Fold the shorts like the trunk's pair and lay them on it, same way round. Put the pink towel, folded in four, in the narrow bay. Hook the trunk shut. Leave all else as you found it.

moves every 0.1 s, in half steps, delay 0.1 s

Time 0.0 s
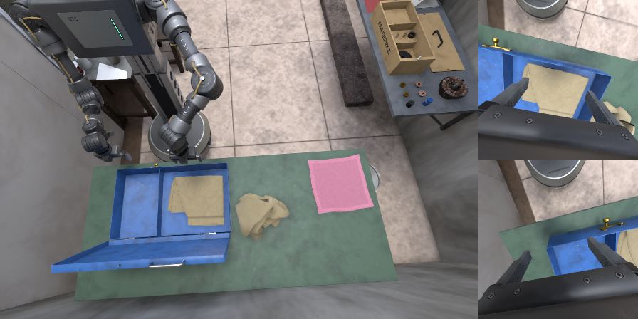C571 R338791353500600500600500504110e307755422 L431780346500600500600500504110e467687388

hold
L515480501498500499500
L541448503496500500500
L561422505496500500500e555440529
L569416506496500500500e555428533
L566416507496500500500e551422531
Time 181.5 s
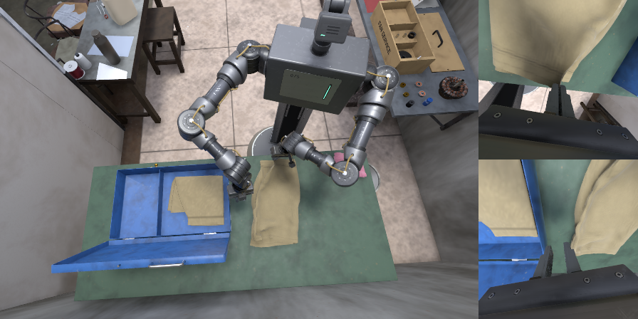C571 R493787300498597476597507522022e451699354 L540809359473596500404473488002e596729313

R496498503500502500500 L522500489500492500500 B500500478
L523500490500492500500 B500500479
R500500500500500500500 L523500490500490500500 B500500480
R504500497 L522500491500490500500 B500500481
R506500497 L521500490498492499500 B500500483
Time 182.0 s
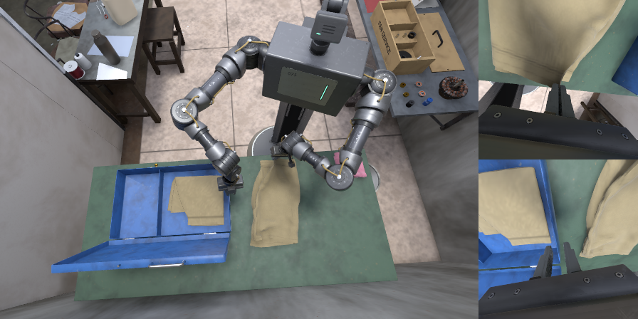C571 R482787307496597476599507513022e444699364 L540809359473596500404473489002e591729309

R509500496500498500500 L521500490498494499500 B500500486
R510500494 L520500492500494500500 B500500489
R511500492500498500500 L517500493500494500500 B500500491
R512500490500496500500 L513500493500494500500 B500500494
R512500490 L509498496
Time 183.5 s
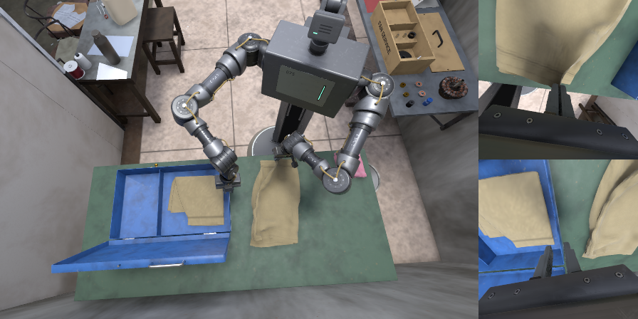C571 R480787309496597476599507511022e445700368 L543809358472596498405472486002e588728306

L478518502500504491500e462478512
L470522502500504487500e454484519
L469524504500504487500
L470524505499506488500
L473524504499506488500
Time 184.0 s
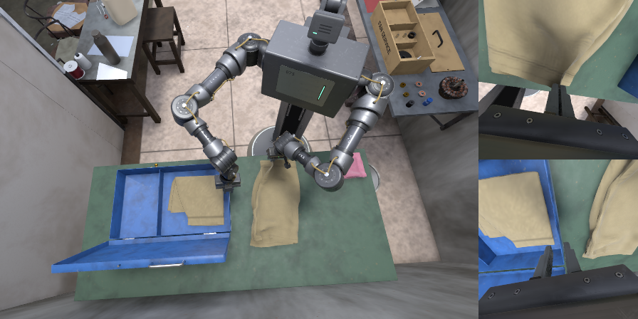C571 R480787309496597476599507511022e445700368 L537814358481598499403481489002e581726309

L474526502500504487500
L476530503500502487500
L478530504500502487500
L479530505500502487500
L478530504501502485500
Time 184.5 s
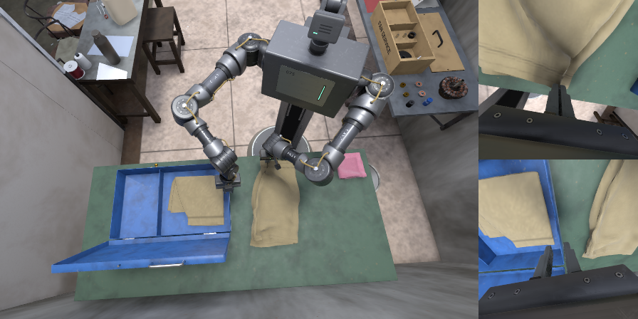C571 R480787309496597476599507511022e445700368 L530821359492600500401492492002e572729315

L480528503500502487500
L487518502
L495508502499500497500
hold
hold
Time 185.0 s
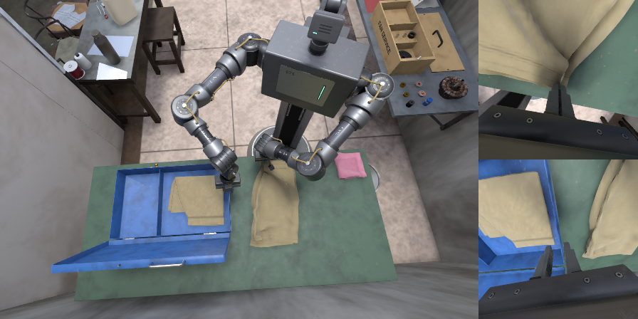C571 R480787309496597476599507511022e445700368 L527826360500600500400500492002e566731321

hold
hold
L501500498
hold
L501500498
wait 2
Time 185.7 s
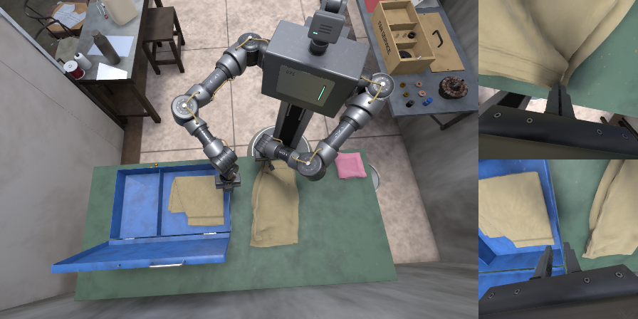C571 R480787309496597476599507511022e445700368 L527826359499600500400499492002e567731321

L495504504
L493508510
L492510511
L492508511
hold
L497502505
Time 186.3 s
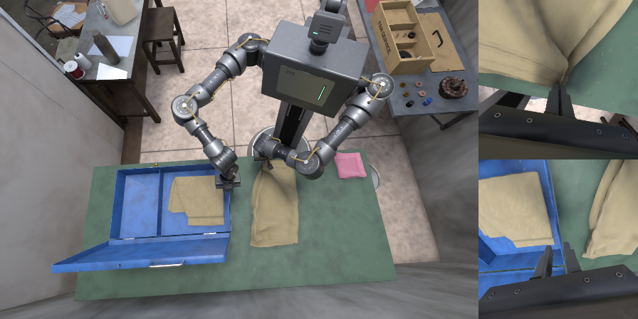C571 R480787309496597476599507511022e445700368 L526828361500600500400500492002e565733323

hold
hold
hold
L500500500500500500515
hold
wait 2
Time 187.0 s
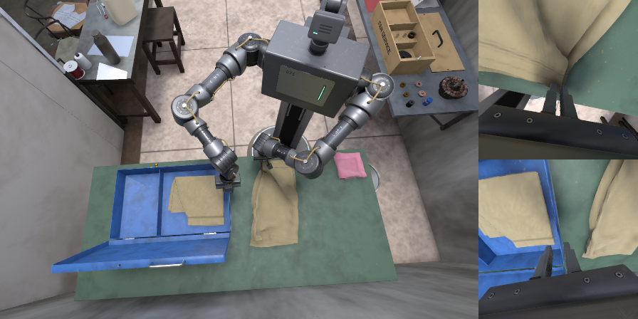C571 R480787309496597476599507511022e445700368 L525828362499600500400499492016e565733324

hold
hold
L499488502
L496474503500498500500
L494466503
L495468504500496500500
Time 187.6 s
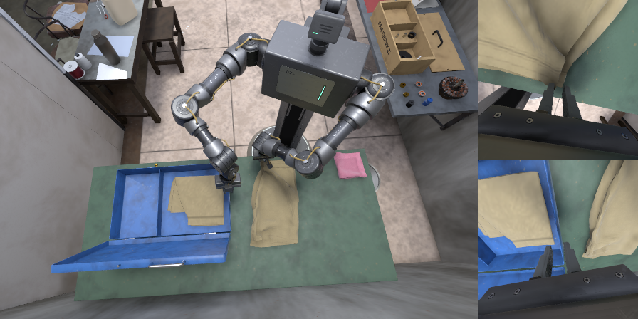C571 R480787309496597476599507511022e445700368 L525825362499600500400499492017e564732324

L508472502501484503500
L523476499503472504500e522488475
L534476495502468505500e525480470
L537476494501466507500e523472469
L537478494501466507500e525478470
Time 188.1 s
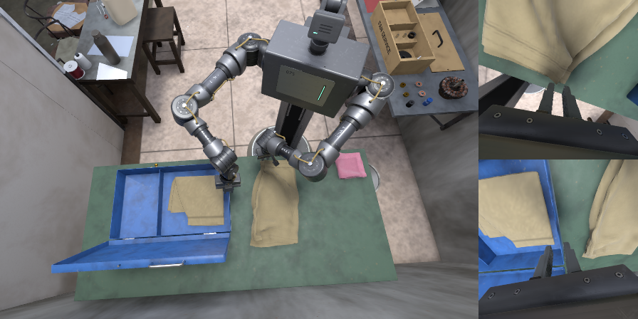C571 R480787309496597476599507511022e445700368 L530818362495600500405496471017e568726318

L534478495503466506500e528484472
L534478495503466506500e525478474
L535478493502466505500e518472478
L535478493502466505500e519476481
L534480495503466506500e523484482
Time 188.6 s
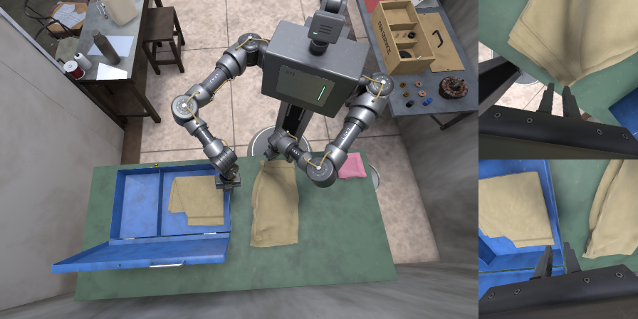C571 R480787309496597476599507511022e445700368 L538813360490600500416492446017e573722313

L534488495503464506500e528498481
L536498496506464505500
L536502496507462504500
L536504496507462504500
L537504499506464505500
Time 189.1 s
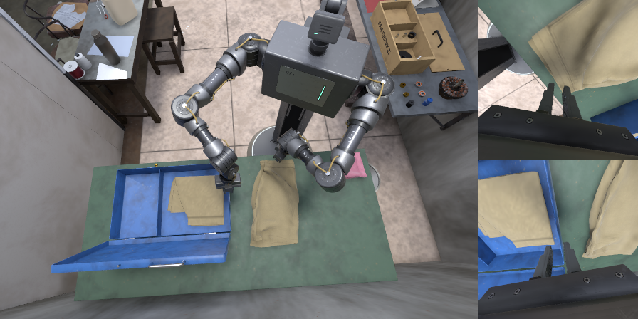C571 R480787309496597476599507511022e445700368 L546811359485599500438491422017e580721308

L537504499506464505500
L537504499506462505500
L536504496506462505500
L536504496506464505500
L536504496507464504500
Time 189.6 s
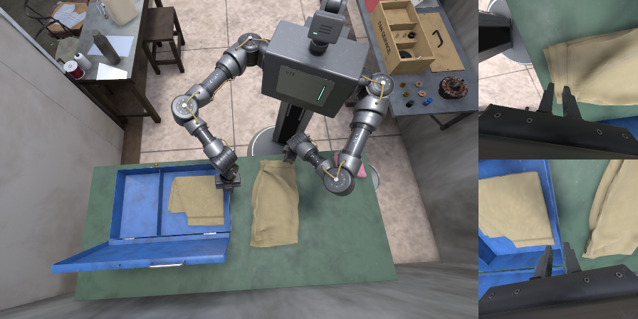C571 R480787309496597476599507511022e445700368 L556812358480598500469494405017e591726304

L536504496507462504500
L536504496508462506500
L536502496508464506500
L536502496506466505500
L523502499504478502500
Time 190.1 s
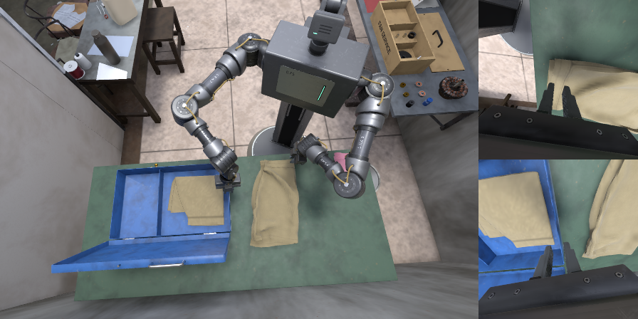C571 R480787309496597476599507511022e445700368 L564813357476597500498499400017e600729301

L509502500502490501500
hold
hold
hold
R516506517503486499527
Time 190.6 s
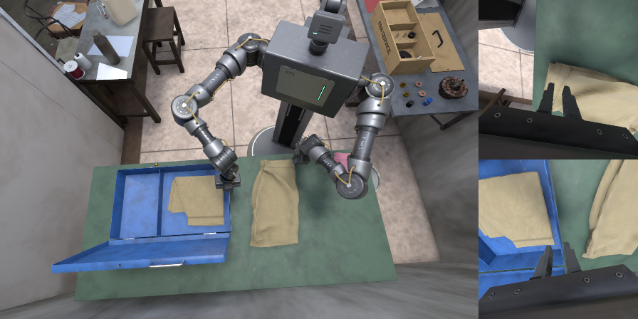C571 R480787309496597476599507511022e445700368 L566813357475597499506500400017e603730301

R530512534504472497500
R538516544505466496500
R537516546505466496500
R537516546506466497500
R538516544505464498500
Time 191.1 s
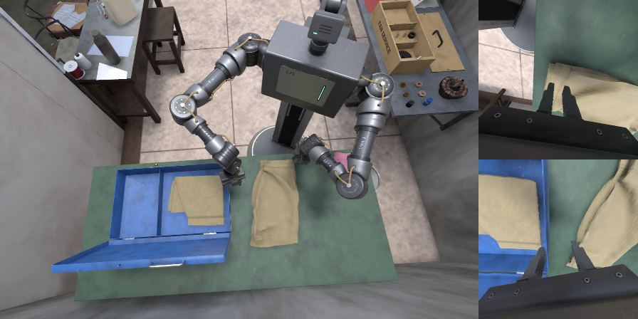C571 R487790318503598479594504534049e443702370 L566813357475597499505500400017e603730301

R538516544504464497500
R538516544505466496500e499508502
R537518546506466497500e500504500
R538518544506466497500
R538516544506464497500
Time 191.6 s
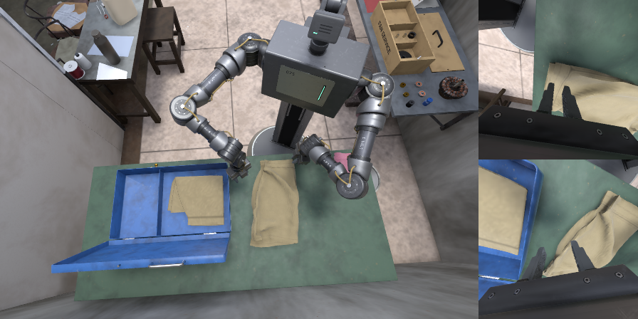C571 R497794329511598485579500561049e442704371 L566813357475597499505500400017e603730301

R538516544505464496500
R535520541502464496500
R535524536499464497500
R534526534497464496500
R534526534497464496500
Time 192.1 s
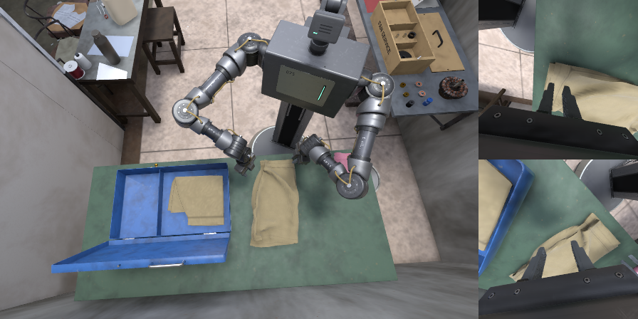C571 R506799339517598492556497583049e443708370 L566813357475597499505500400017e603730301

R533526533497464496500
R534528534497462496500
R533526533497462496500e516518490
R534526534496464498500
R534526534496464498500
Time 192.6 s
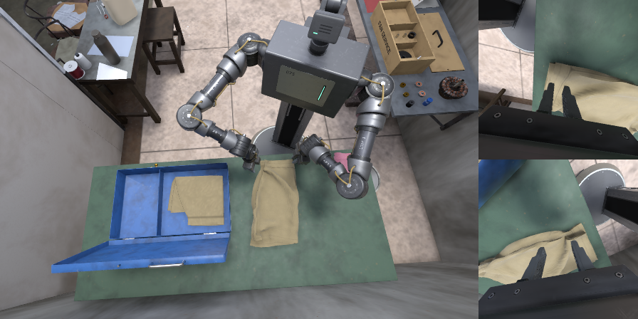C571 R514806347522597496527498596049e446714369 L566813357475597499505500400017e603730301

R534528534497462496500
R533526533497462496500
R531524532499466497500
R520516522498478499500
hold
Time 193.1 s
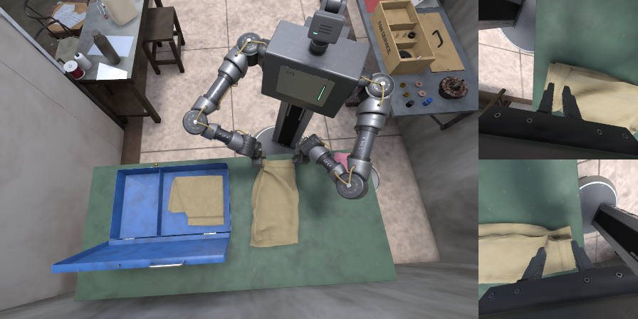C571 R522813355524597501496500600049e450720367 L566813357475597499505500400017e603730301

hold
hold
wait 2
R507512504496502500497 L500512504494500499530
R514526507491502500497 L498526508489498499500
R518534514488504498500 L496532512487496500500e432522530
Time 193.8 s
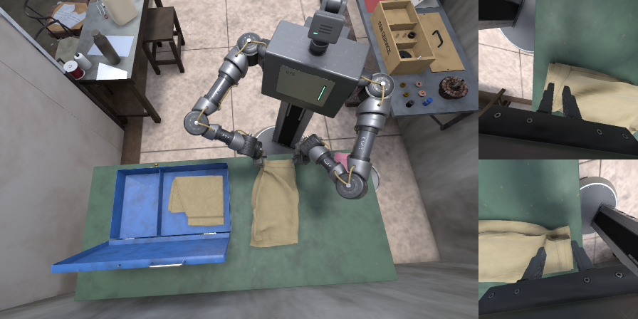C571 R523814355524597500495501600046e451722367 L566814357475597498505499400017e601731302

R516534513488504498500 L498534512487496500500e421510535
R516534513487504500500 L499534511487496500500e411502542
R518532509487504500500 L500532509488496498500e422510543
R512534506 L500534504492498498500e465522529
R505536503 L501536503e511532508
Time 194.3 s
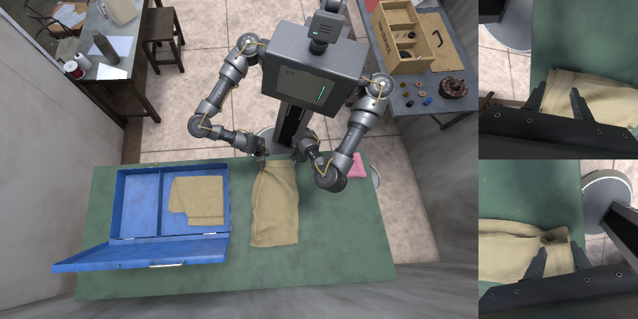C571 R527822358525596489498512599046e452732369 L566822360476596486509488401047e583734311

R500538500 L500538500e547542495
R500536500 L501536498e555544495
R500534500 L500534500e554542496
R500528500 L500528500e548536498
R500518500 L500518500e532522499
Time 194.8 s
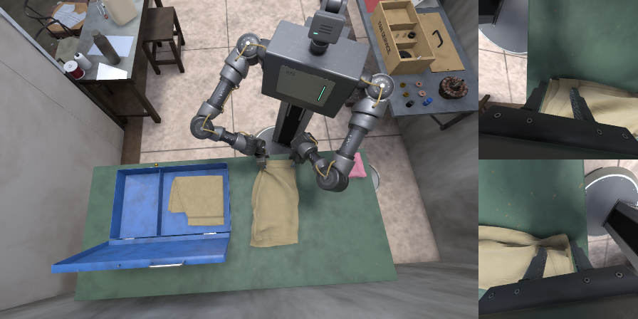C571 R528831359525596488498513599046e453739372 L566831360477596485509487401047e591744312

hold
hold
hold
R501506494498500499490 L501508494498500499460e516512499
R502506488498500499490 L502508488497500501460e531514496
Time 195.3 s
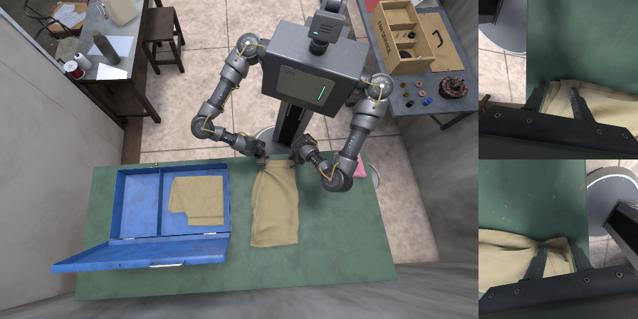C571 R528833359525596488498513599046e453740373 L566833360476596485509487401047e595746311

R500506482498500499490 L501508480497500501460e538512493
R502506474497500501490 L502508474498500499490e536508492
R503506472497500501490 L502506479500500500490
R501506471498500499490 L501508476500500500490
R502506479498502499490 L500508482500500500490
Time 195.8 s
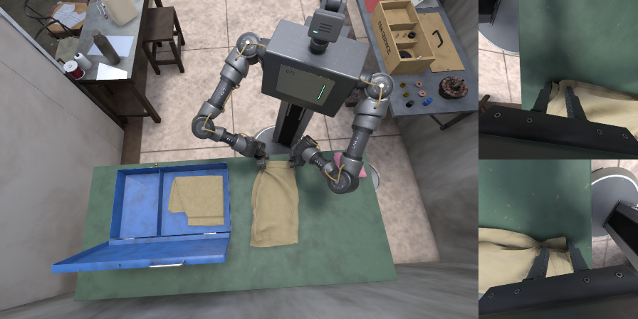C571 R528833357525596489498512599035e454739371 L566833358476596485508487401028e603748310

R501506485496502500490 L500508491500500500490
R502504492497500501490 L500508496500500500491
R498504499500500500490 L500508500501500498493
R498506499500500500491 L500510500501500498494
R497506501500500500494
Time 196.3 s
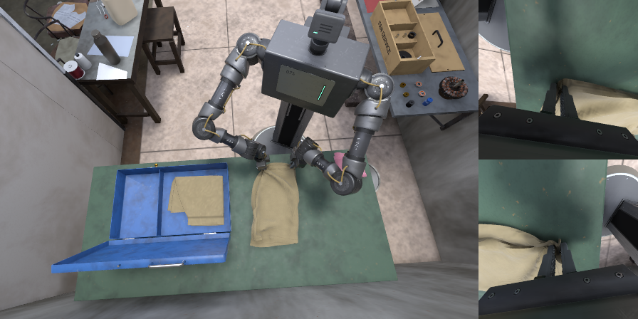C571 R528833354525596487498514599012e455739371 L566832355476596484508486401009e604747308

R497506501500500500494 L502510501503500499495
R497506501502500501495 L502510501503500499495
hold
hold
hold
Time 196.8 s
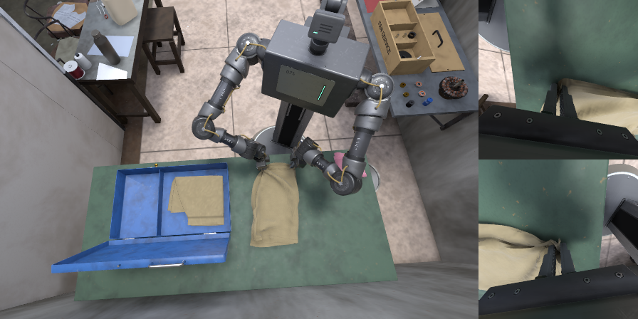C571 R529833353526596487498514599010e455739371 L566832355476596484508486401008e604747308

R497482496 L501488498
R496460491501496503500e499462481 L502464492501502498500
R497442485499494502500e499450477 L501448485501504498500
R498438483e498448478 L500440482498506499500
R497436476498500499500e496448482 L499436472498506499500e464414474
